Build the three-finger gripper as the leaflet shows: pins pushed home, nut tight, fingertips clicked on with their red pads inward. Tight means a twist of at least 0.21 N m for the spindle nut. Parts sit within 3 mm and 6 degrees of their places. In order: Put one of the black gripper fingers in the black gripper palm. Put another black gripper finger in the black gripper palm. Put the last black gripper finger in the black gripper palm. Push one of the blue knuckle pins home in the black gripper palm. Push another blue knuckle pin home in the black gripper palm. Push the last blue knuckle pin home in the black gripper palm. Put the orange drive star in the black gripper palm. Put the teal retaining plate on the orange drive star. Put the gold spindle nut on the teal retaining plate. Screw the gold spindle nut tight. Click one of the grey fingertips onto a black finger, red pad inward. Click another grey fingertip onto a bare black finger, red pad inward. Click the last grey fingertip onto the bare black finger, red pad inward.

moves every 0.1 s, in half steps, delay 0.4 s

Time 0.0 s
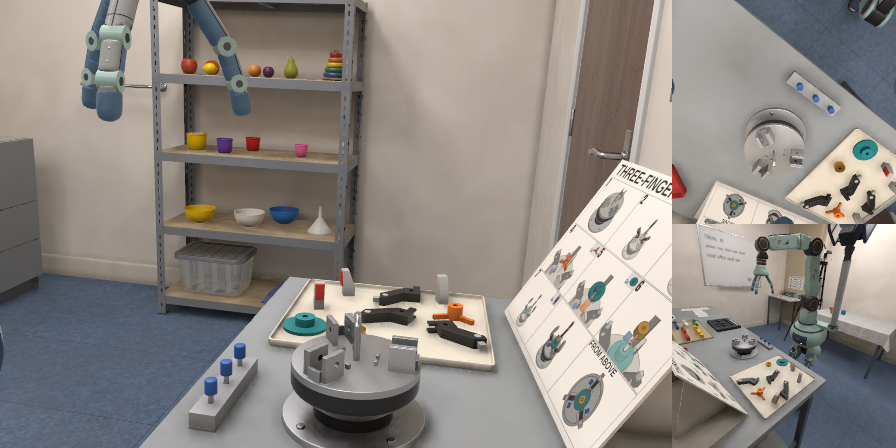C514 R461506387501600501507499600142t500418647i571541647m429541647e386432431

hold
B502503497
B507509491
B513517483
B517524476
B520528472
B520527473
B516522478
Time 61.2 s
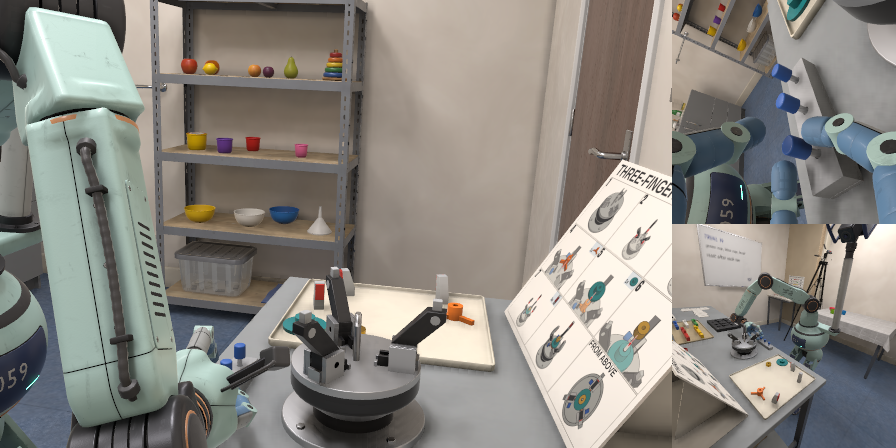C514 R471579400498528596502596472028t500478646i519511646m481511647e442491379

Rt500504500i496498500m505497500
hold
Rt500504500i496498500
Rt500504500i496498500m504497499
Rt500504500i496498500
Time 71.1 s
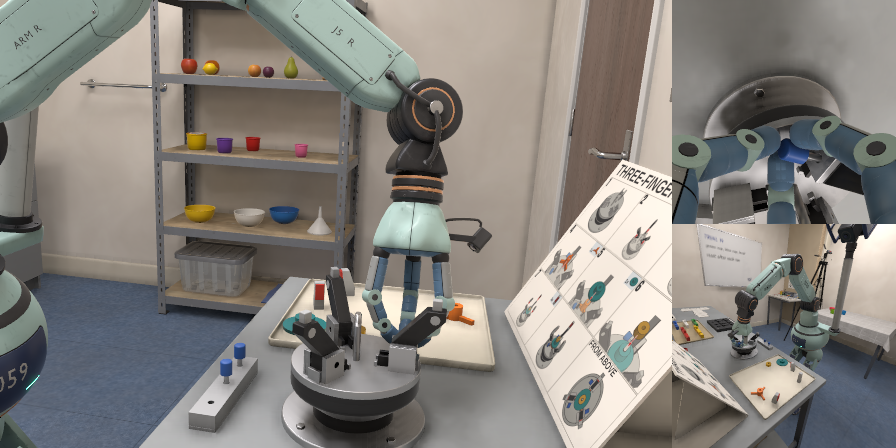C514 R523570413496596473480473406010t500489644i514505646m488504646e452466434

R498500490
hold
hold
hold
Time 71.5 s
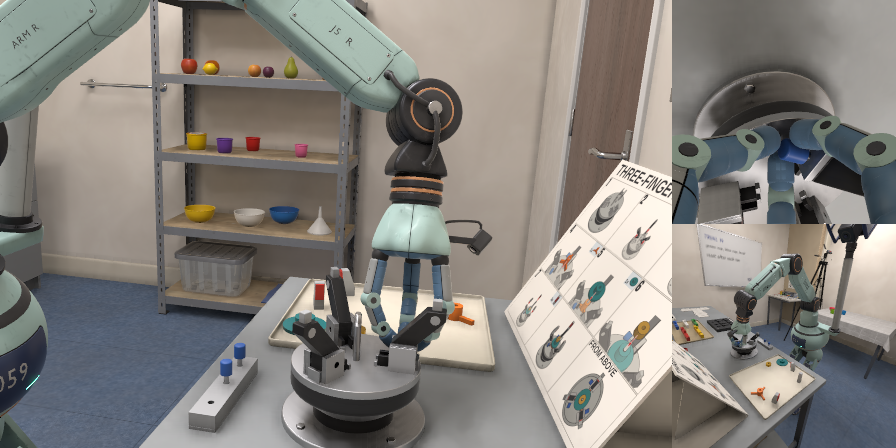C514 R523570411496596473480473406010t500489644i514505646m488504646e451466433

Rm506499497
Rt500497501i497501499m502501499
Rt500493502i501504500m497504500
Rt500492502i503505501m495506501
Ri504505501m495506501
Rt500497501i504505501
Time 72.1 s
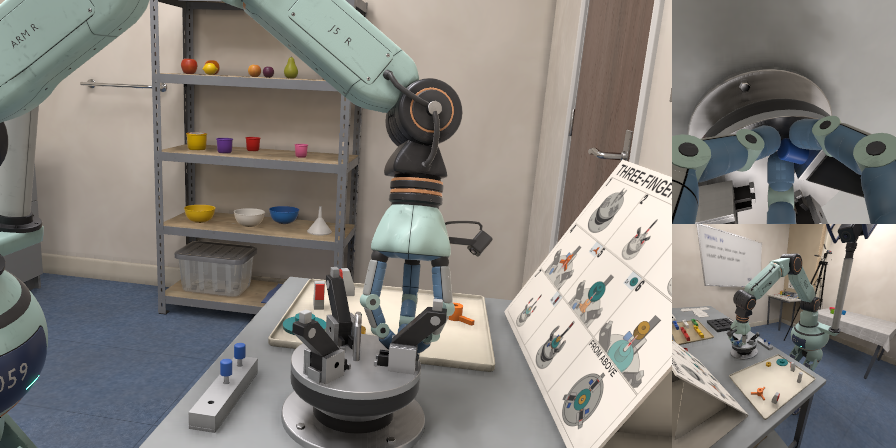C514 R523570410496596473480473406010t500489644i514505646m488504646e451465432

Ri503505501m497503501
Rt500498501i503506501
Rt500497501m501500500
Ri503506502
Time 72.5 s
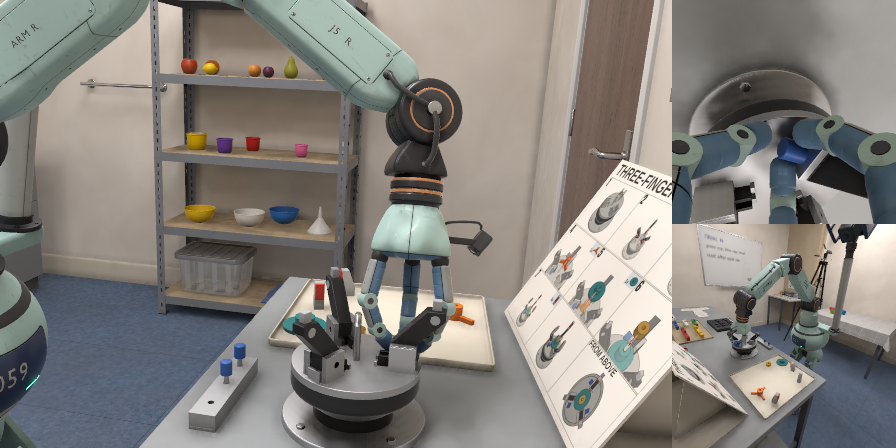C514 R523570410496596473481473406019t500482646i516507646m484509646e451465433

Ri503507502
R499498498t500497502
R501490502t500497502
R499472503502500499500t500497501i503508502
R493446505506500498500t500500499
R482424505514500497500t500502499i500505501
R470406499526502494500i498502500
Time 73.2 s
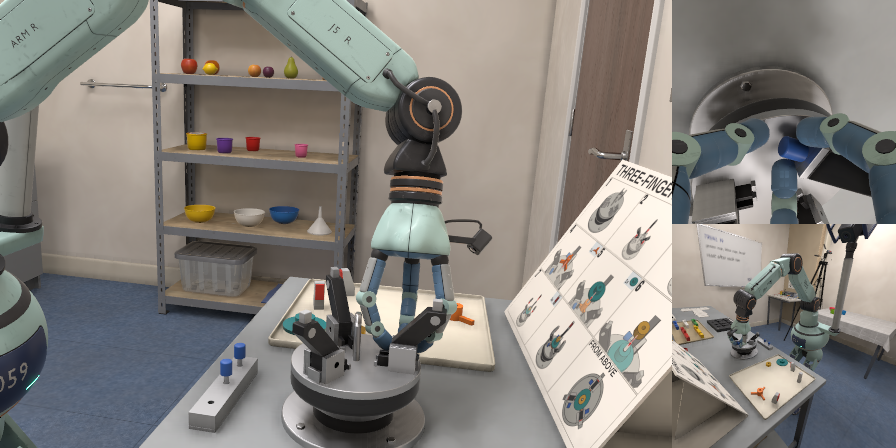C514 R523569410496596473481473406024t500480647i518508646m483510647e451465433

R455402489538502492500i498498500
R440408484548502490500i498495499
R432424485553502488500t500498500i500496499m498501500
R430442484559502486500
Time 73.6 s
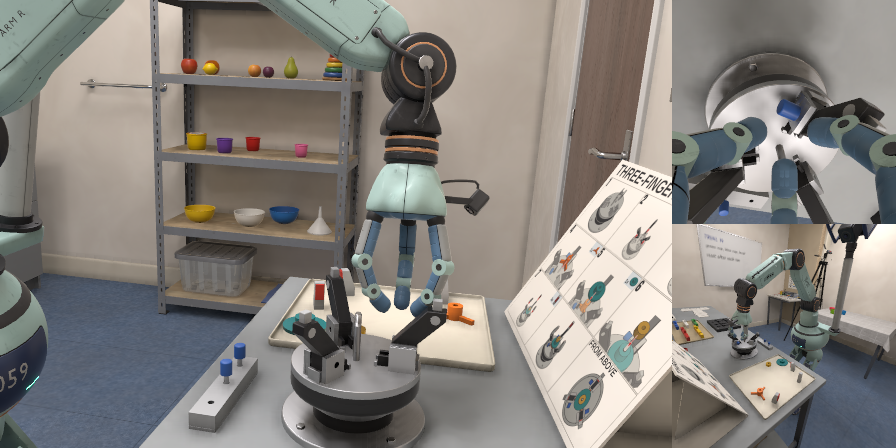C514 R520556411498598480480480404028t500479647i520515648m483510647e446459432

R430464484561502487500
R429488482561502487500m499500500
R429514482561502485500
R428540485561502485500
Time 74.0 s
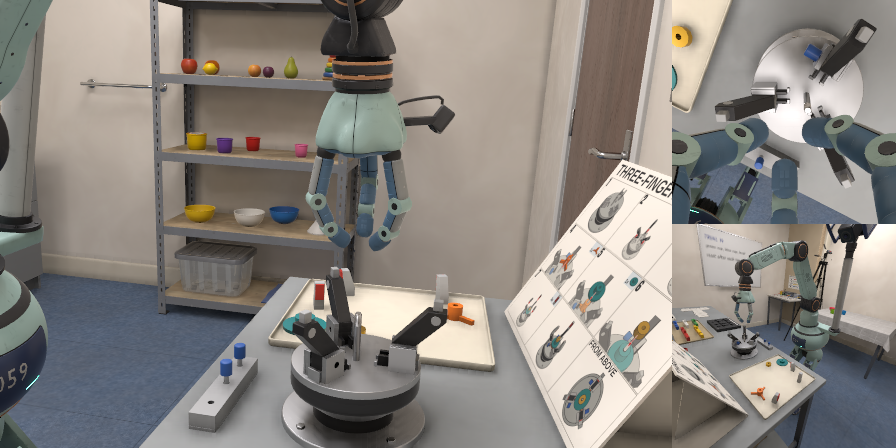C514 R507538409507599516479517404026t500479647i518511647m482511647e429446426

R430560484560502488500
R434578485557502487500
R439594487553502488500
R444604487548502490500
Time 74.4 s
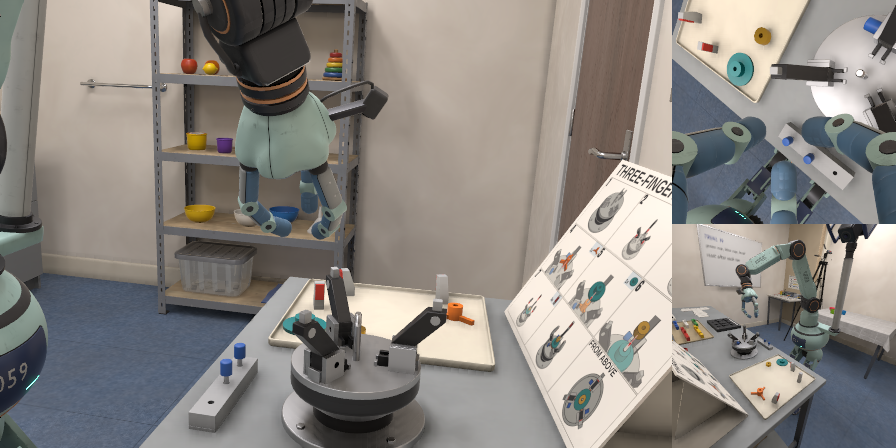C514 R492537407518580557482559421028t500478647i519511647m481511647e421443419

R451606491539500491500
R461606494529500493500
R473594496521500494500
R485566499512500498500
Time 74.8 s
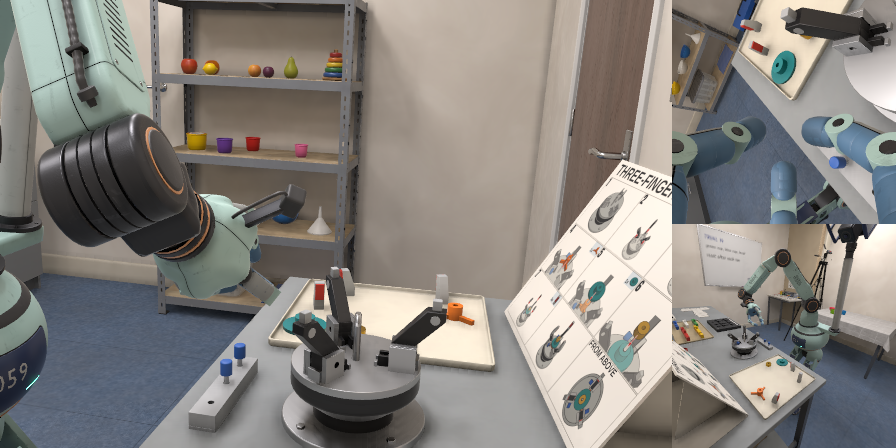C514 R478554404525548584489587453028t500478647i519511647m481511647e427455400

R494536500504500500500
R498516501
hold
hold
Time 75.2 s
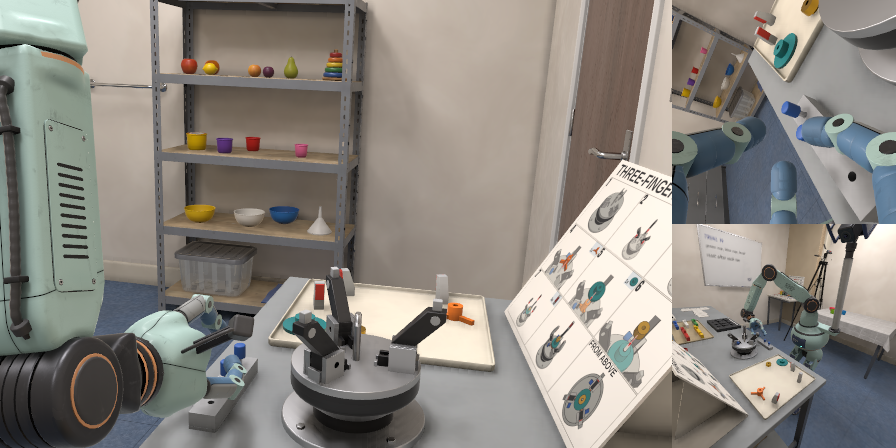C514 R471575403528528592494596472028t500478647i519511647m481511647e434478381

hold
R502500506
R503502514
R506504521
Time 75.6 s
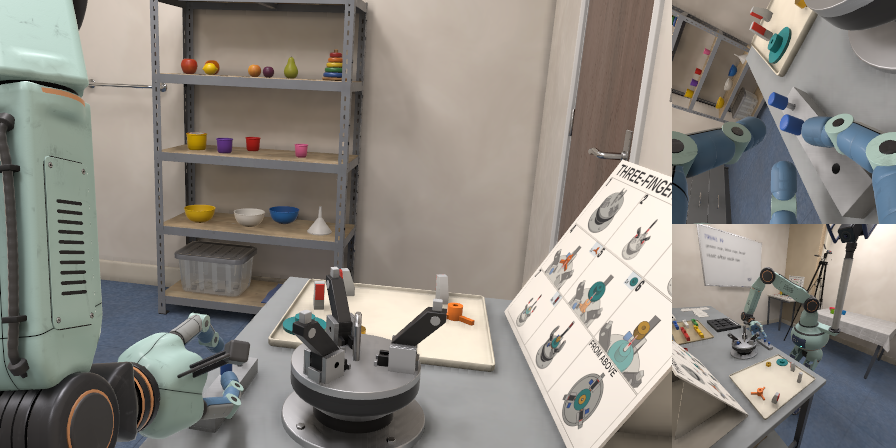C514 R470578403528527592493596473028t500478647i519511647m481511647e436483379

R508506525
R508508525
R506506521
R506504517
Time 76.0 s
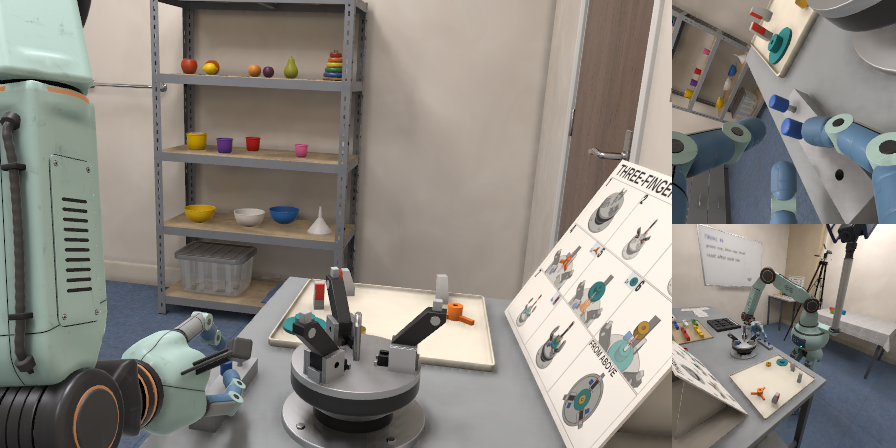C514 R471578405528528592493596473028t500478647i519511647m481511647e436482379

R504504511500502500500
hold
hold
R500500500t500505500i495497500m505497500
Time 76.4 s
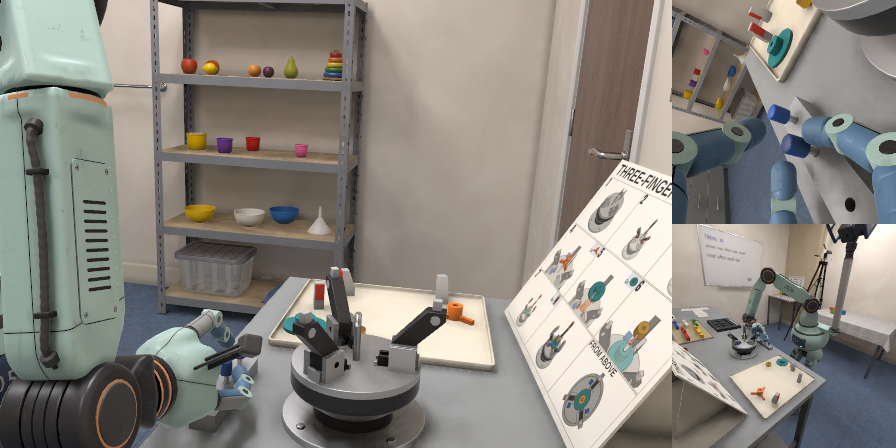C514 R473579410528528592493596473028t500478647i519511647m481511647e438482381

hold
Rt500505500
Rt500503500
Rt500504499i495497498m505497498
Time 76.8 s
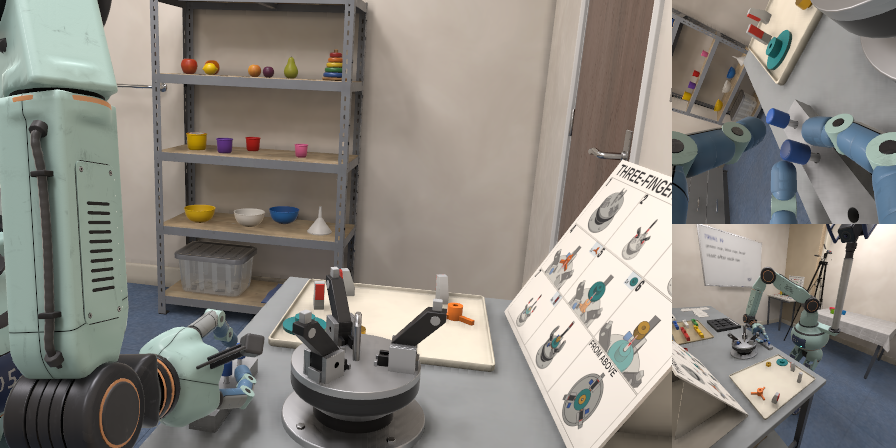C514 R473580411528528592493596473028t500478647i519511647m481511647e439482382

Rt500505497i492496496m508496496
Ri493496496
Rt500504499i493497497m507497497
Rt500502500
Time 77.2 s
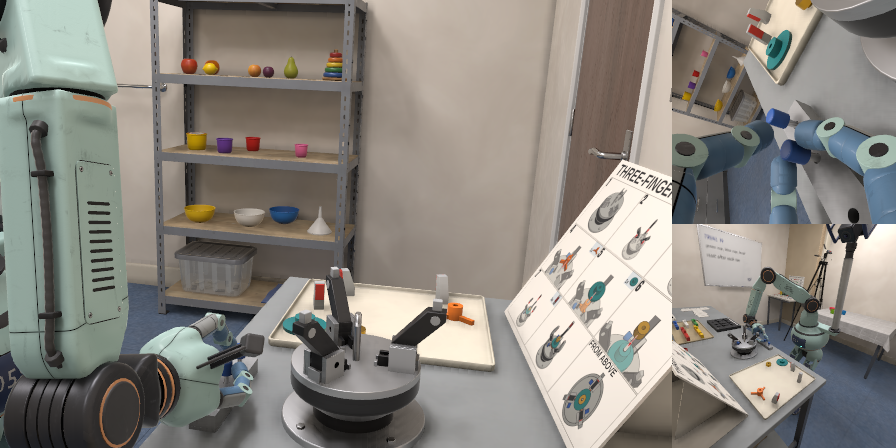C514 R473580411528528592493596473017t500484647i514508647m485508647e439482382

hold
hold
hold
hold
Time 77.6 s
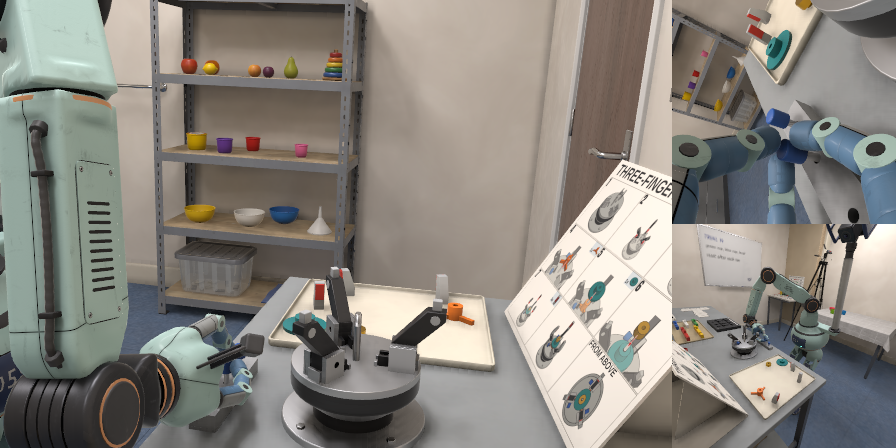C514 R473580411528528592493596473010t500489644i513505646m487505646e439482382

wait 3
R500494500
R500484500
R500472500497498497500
R502460499492494495500
R508456499482486488500
R513458501472476479500
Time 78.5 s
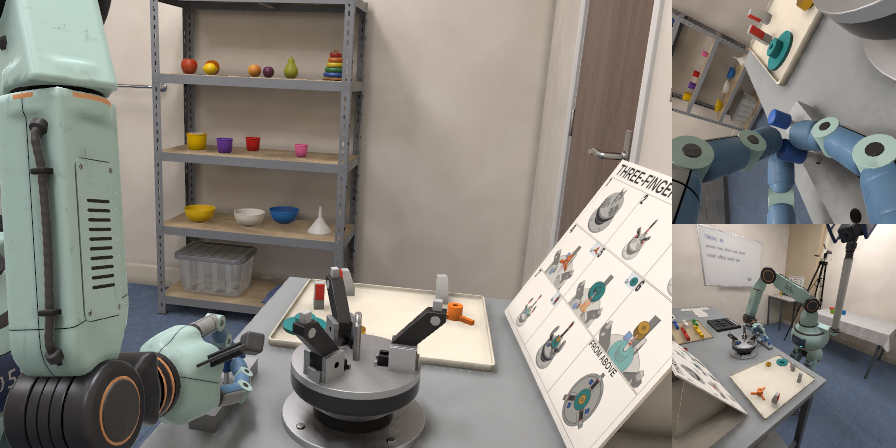C514 R473579411528528592493596473009t500490645i513505646m487505646e439482382

R515462501466470474500
R515468501463468471500
R515472501462466469500
R516476502462464469500
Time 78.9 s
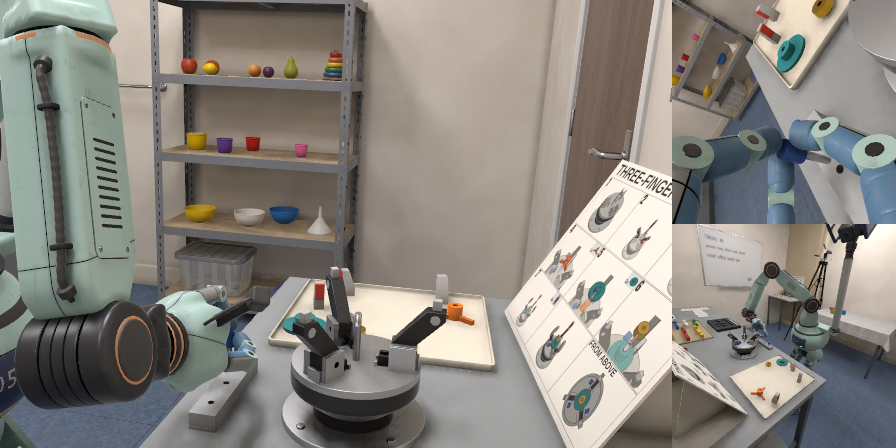C514 R474571411524535591502593463009t500490645i513505646m487505646e436474387

R516480502465464471500
R515480501464464469500
R513482501467464470500
R513486501468462472500
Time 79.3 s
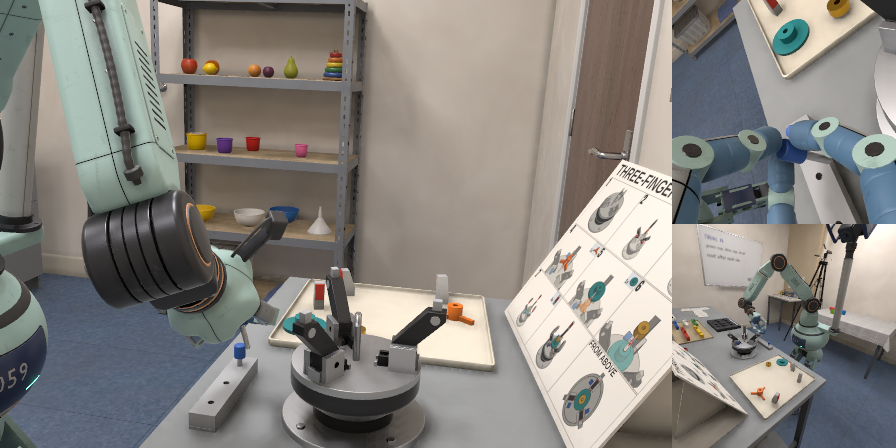C514 R477564411512555582533576444009t500490645i513505646m487505646e434462397

R515488501467460470500
R514490503467460470500
R512492504470460471500
R511494502470460473500
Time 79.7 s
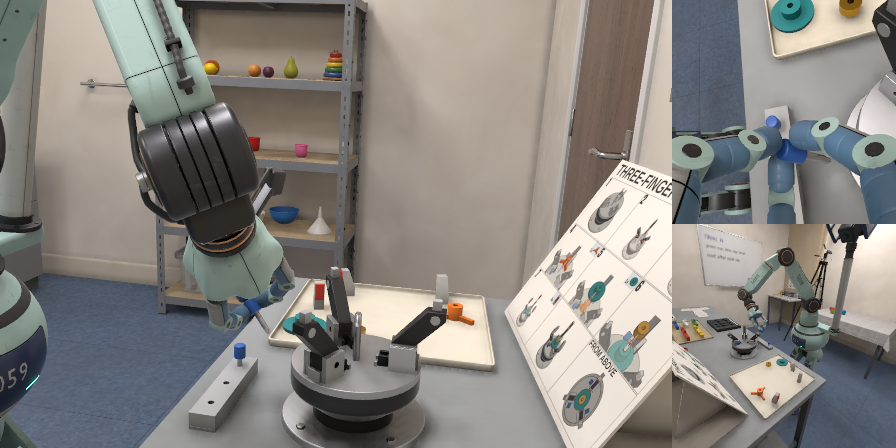C514 R480561411506573568564549441009t500490645i513505646m487505646e431454407

R513496501468460474500
R514498503468458472500
R512500504468458472500
R510502503470458473500
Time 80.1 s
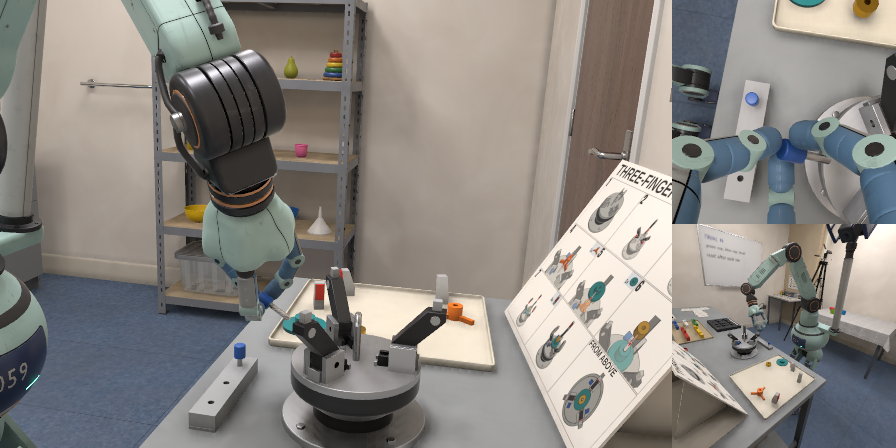C514 R482559411506585552586522454009t500490645i513505646m487505646e427448415

R511504502468458474500
R511508502468458474500
R511514502472462477500
R511520502473466480500
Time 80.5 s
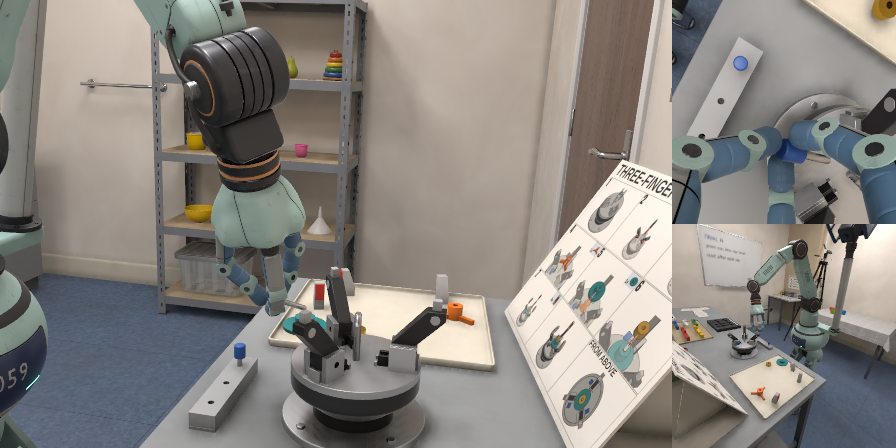C514 R486559411513594531599491486009t500490645i513505646m487505646e422443422

R510530503482476486500
R510538503491488493500
R507534502497496497500
R505524502
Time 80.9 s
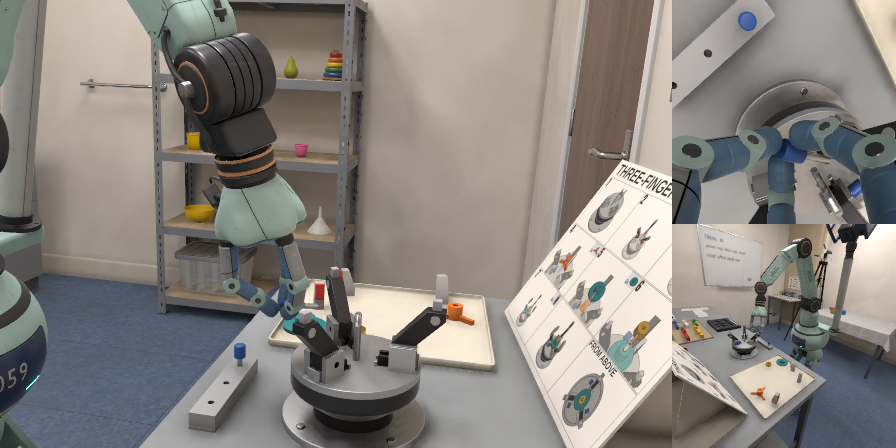C514 R489562411524596515594474520009t500490645i513505646m487505646e418440426

hold
R500502500
hold
hold
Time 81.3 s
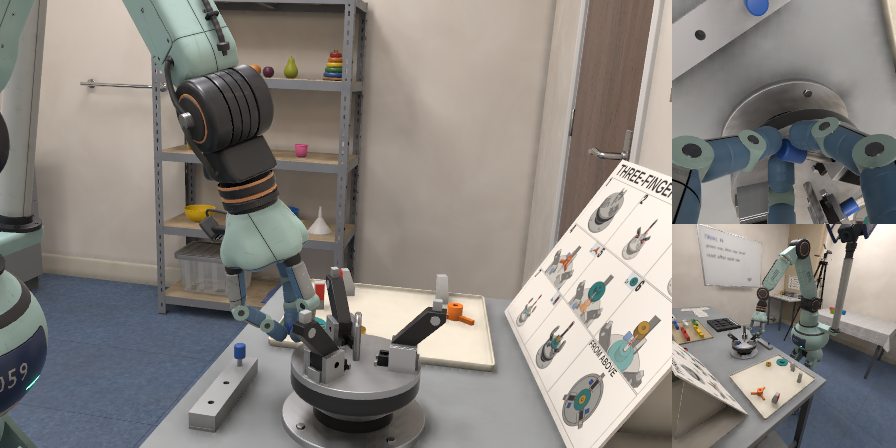C514 R491568411527596511591471530009t500490645i513505646m487505646e422442426

hold
R502500499499500498500
R503500501499502496500
R505500502
R510500503
R512500504
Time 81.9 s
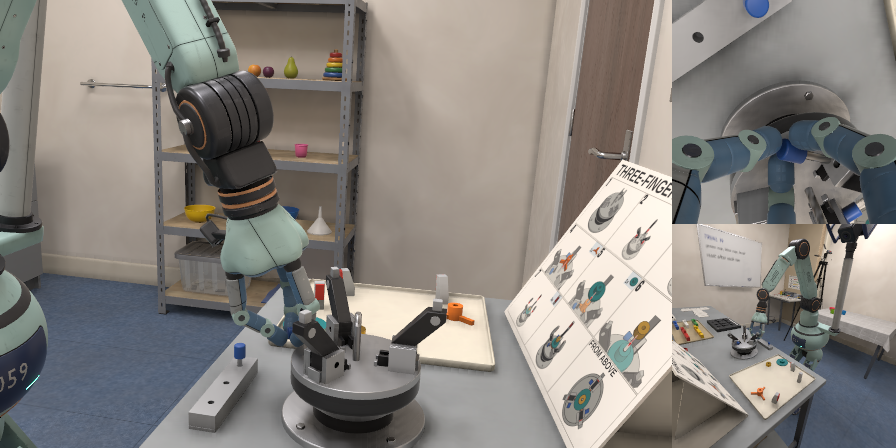C514 R491570411528596511591471530009t500490645i513505646m487505646e423443426

R512500504
R510500505
R510500503
R511500502
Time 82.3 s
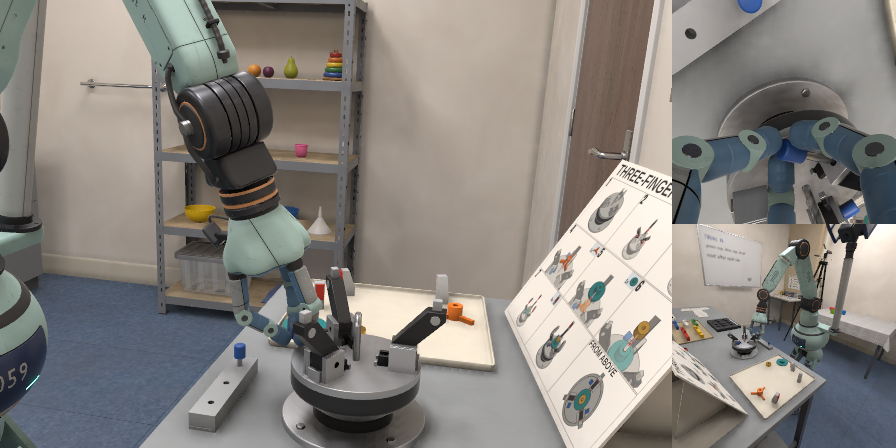C514 R492570412529595510591469529009t500490645i513505646m487505646e423443426

R511500502
R510500505
R510500505
R510500505
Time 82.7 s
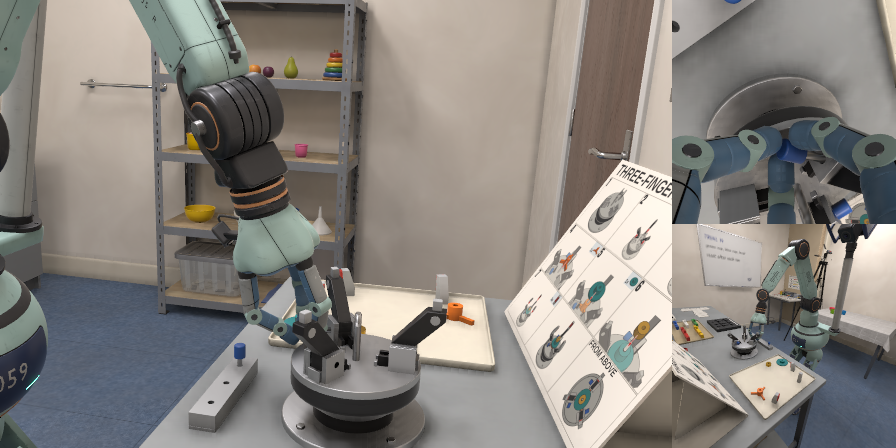C514 R494570413529595510591469529009t500490645i513505646m487505646e424444426

R510500505
R510500503
R507500502
hold
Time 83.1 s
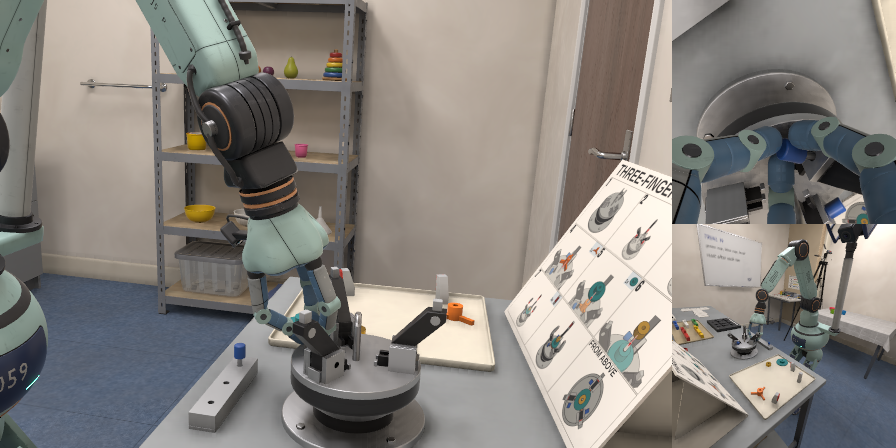C514 R497570413529595510591469529009t500490645i513505646m487505646e426444426

hold
Ri494499498m506499498
Ri498500499m502499499
Rt500499500i501500500m499500500
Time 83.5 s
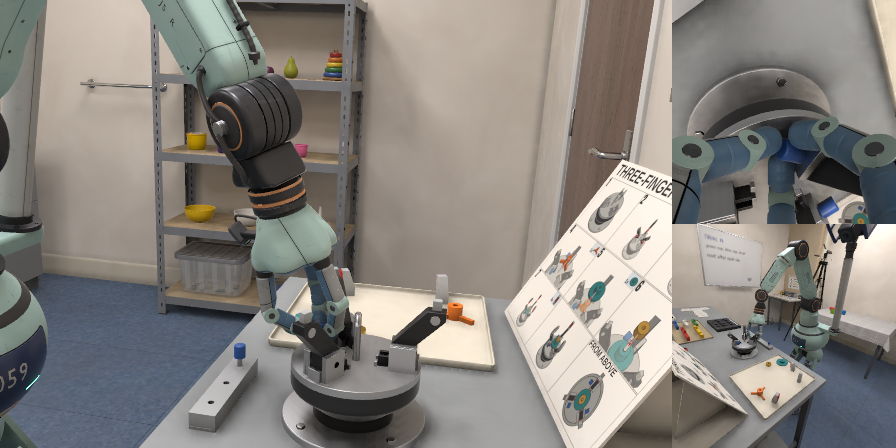C514 R499570414529595510591469529009t500490645i513505646m487505646e427445426

Rt500497500i502502500m498502500
Rt500495500i503502500m497503500
Rt500496500i503502500m497502500
Rm498501500
Ri502502500
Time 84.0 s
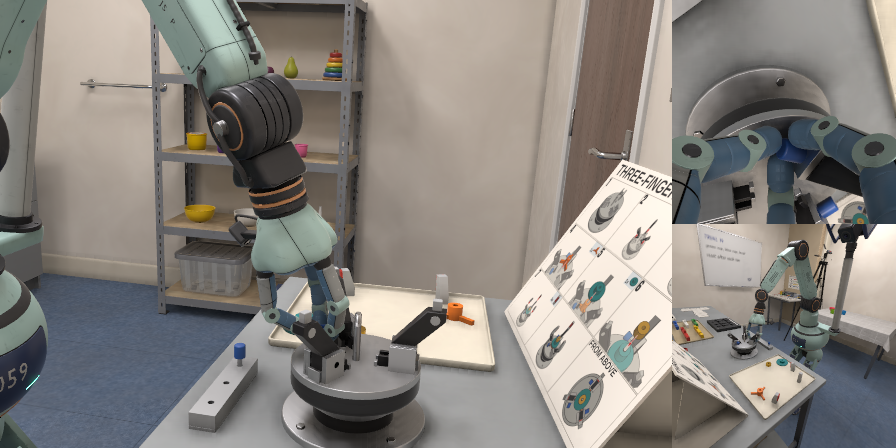C514 R499570414529595510591469529010t500489645i514505646m486505646e427445426

hold
hold
R497490499i501502501
R495476498
